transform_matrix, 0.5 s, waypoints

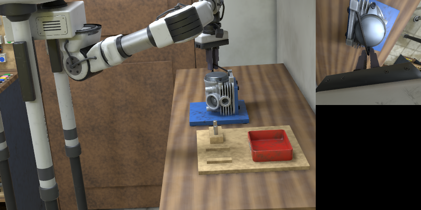R 639 240 168, -1 0 -100, -86 -52 1, 11. Base. Camera 628 -1573 657, -10 94 -32, 99 8 -8
matrix: 0.516 -0.856 -0.005 0.639 -0.856 -0.516 -0.004 0.240 0.001 0.007 -1.000 0.168; gripper: 0.011
base: 0.000 0.000 0.000

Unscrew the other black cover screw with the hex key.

matrix: 0.514 -0.856 -0.054 0.678 -0.853 -0.517 0.079 0.174 -0.096 0.005 -0.995 0.172
